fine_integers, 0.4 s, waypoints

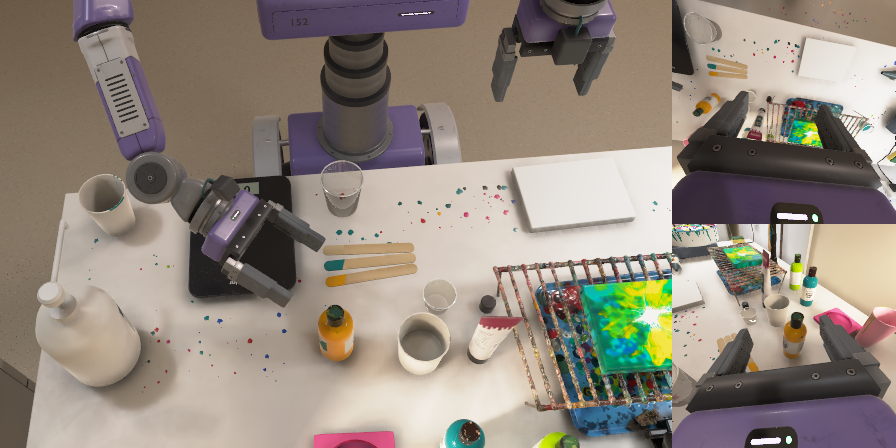R 653 -145 155, 51 80 -33, 86 -46 20, 94. L 517 174 332, 0 0 -100, 0 100 0, 94. Camera 1056 -115 941, -51 3 -86, 8 100 -2
65290,-14542,15498,-18449,-12957,-14758,9400,51652,17440,33169,2,31411,-5,9400

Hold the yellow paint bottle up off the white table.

67121,-16084,15632,-19059,-9169,-15042,9400,51637,17442,33166,0,31412,4,9400
